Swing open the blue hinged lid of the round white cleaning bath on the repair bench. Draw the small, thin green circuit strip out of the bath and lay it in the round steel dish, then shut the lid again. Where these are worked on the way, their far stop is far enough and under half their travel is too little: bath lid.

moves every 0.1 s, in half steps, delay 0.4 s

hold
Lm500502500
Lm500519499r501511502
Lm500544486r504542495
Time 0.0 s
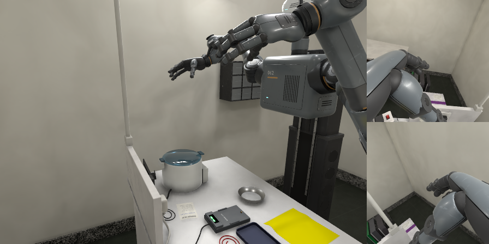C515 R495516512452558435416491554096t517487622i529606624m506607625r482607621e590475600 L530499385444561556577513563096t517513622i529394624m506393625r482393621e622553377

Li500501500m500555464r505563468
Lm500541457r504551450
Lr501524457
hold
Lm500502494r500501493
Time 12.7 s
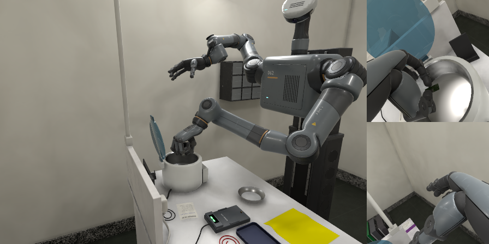C515 R495516512452558435416491554096t517487622i529606624m506607625r482607621e590475600 L496592454495600498590506543001t517468608i525446609m506455563r487458557e592570415

L606512454496516507500e622506433
L601520455497516505500e624492438
L596532460498516501500e626484447
L590544460501514496500e619476458
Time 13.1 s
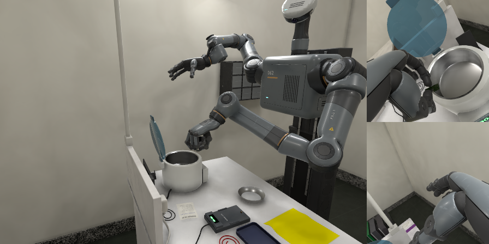C515 R495516512452558435416491554096t517487622i529606624m506607625r482607621e590475600 L513586447489599496593512534001t517468608i525446609m506455563r487458557e604573405

L580554464503512490500e606468467
L573562466502512486500e592462473
L569566467502510484500e581458476
L565566468502510484500
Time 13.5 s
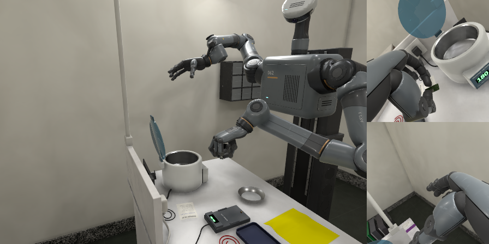C515 R495516512452558435416491554096t517487622i529606624m506607625r482607621e590475600 L534591437485599496596516523001t517468608i525446609m506455563r487458557e630573392

L557556474503510488500
L545544479503508490500
L526526488
hold
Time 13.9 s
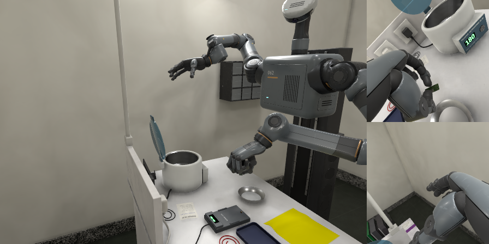C515 R495516512452558435416491554096t517487622i529606624m506607625r482607621e590475600 L550604430494600499599506515001t517468608i525446609m506455563r487458557e651565386

L500502500
hold
L500502500
L501520502
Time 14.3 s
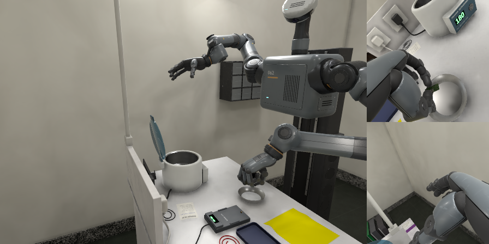C515 R495516512452558435416491554096t517487622i529606624m506607625r482607621e590475600 L558612426500600500599500510001t517468608i525446609m506455563r487458557e660558384

L503540505500502500500
L503546505
L503540503
L501532502
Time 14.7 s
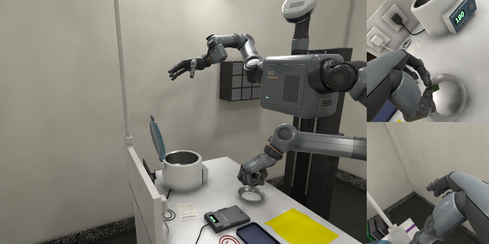C515 R495516512452558435416491554096t517487622i529606624m506607625r482607621e590475600 L558613427500600500599500510001t517468608i525446609m506455563r487458557e661558384

L502524501t501495498i500504497
Lt500498499i500501499
L500504500t500501500i500499500
Lt500502500
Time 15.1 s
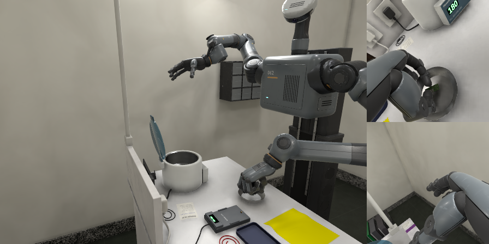C515 R495516512452558435416491554096t517487622i529606624m506607625r482607621e590475600 L559622427500600500600500510001t517468608i525446609m506455563r487458557e661561387

Lt500503500i500498500
Lt500505500i501493500m500501502r500501502
Li501492500m500501505r500501505
Lm500500506r500501505
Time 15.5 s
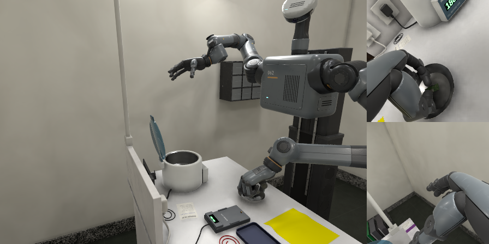C515 R495516512452558435416491554096t517487622i529606624m506607625r482607621e590475600 L559624427500600500600500510002t517468607i525446609m506455563r487458557e662562388

Li500494502m500500506r500501506
Lt500503501i500494502m500500506r500501505
Li500494502m500501505
Li500493502r500500502
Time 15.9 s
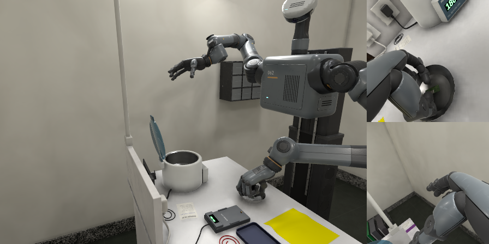C515 R495516512452558435416491554096t517487622i529606624m506607625r482607621e590475600 L559624428499600500600501510006t517471607i525441607m506456566r487459560e662562388

Lt500504502m500500502
L500500500t500504501i501492501r500500501
L498480499t500505501i501492501
L494454498499500502500i501492501e492484483
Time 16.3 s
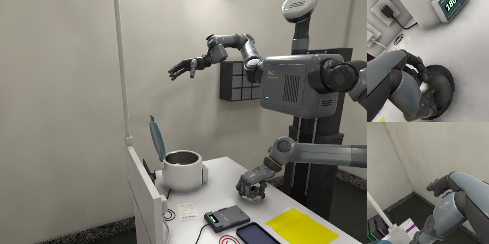C515 R495516512452558435416491554096t517487622i529606624m506607625r482607621e590475600 L559624428499600500600501510007t518471607i525439608m506456573r487460566e662562388

L481428503500500508500i500498501
L467410506498500516500t500499500i500502500
L456402509497500520500i500503500
L452402510496498522500
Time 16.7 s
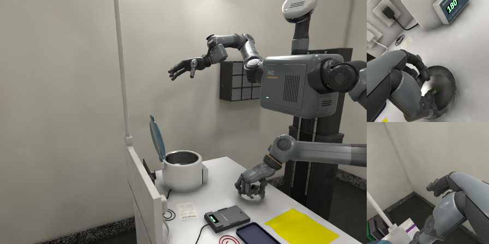C515 R495516512452558435416491554096t517487622i529606624m506607625r482607621e590475600 L558621428499600500600501510014t518474608i526432609m506456575r487460567e662562387

L442408513499498520500i500502500e450514495
L434412515500500516500
L423422518499500512500
L416430521498498508500
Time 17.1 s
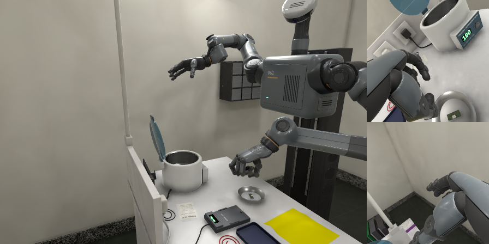C515 R495516512452558435416491554096t517487622i529606624m506607625r482607621e590475600 L550602429488599498599513510013t518474608i526433609m506456575r487460567e658560384

L411436524498498506500
L409438523498500506500
L411440524500500506500
L411440524500500506500
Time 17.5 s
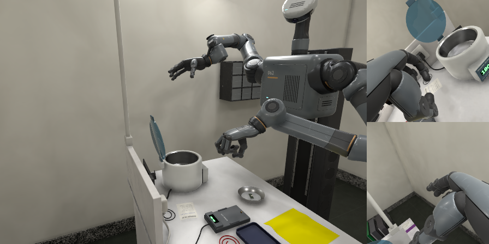C515 R495516512451558435416491554096t517487622i529606624m506607625r482607621e590475600 L535584432477597498597523510012t518474608i526434609m506456575r487460567e644564384

L411440524500498506500e397476522
L409440523498498506500
L408440525498500506500
L408440525500500506500
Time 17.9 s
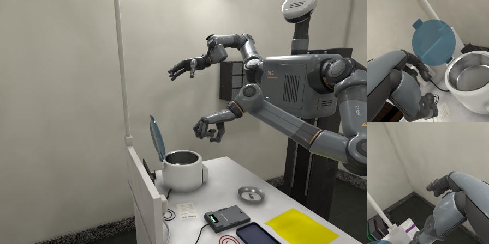C515 R495516512451558435416491554096t517487622i529606624m506607625r482607621e590475600 L515571437473596497596527511012t518474608i526434609m506456575r487460567e619566387

L409440523500498506500
L410442519500498506500
L409456507498500506500
L409472490
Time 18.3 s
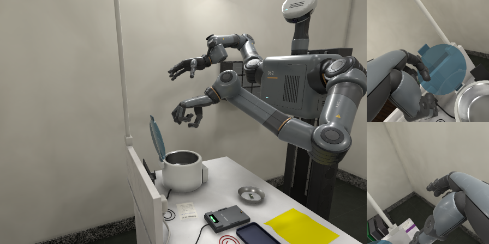C515 R495516512451558435416491554096t517487622i529606624m506607625r482607621e590475600 L495558443470595496595530511012t518474608i526434609m506456575r487460567e597560393

L421488477e467464516
L439498473e479472509
L468502481
L490502491
